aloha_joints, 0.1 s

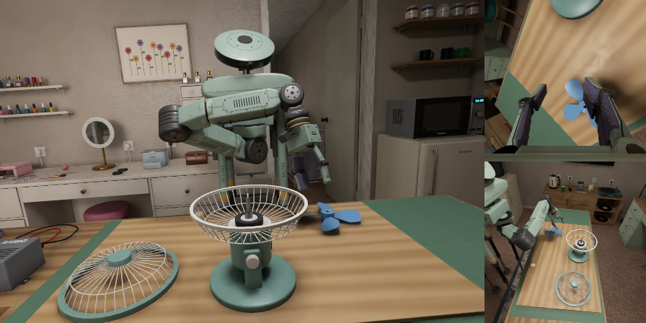R joints 46 109 -63 131 -81 85 140, 593 184 159, 38 18 -91, -66 -63 -41, 65. Torso joints 573. Base. Camera 1278 49 366, -98 -8 -21, -7 100 -6
[0.800, 1.908, -1.101, 2.294, -1.410, 1.492, 2.436, 0.54, 0.573, 0.000, 0.000, 0.000]

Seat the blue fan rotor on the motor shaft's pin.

[0.707, 1.916, -1.155, 2.250, -1.315, 1.524, 2.380, 0.54, 0.573, 0.000, 0.000, 0.000]
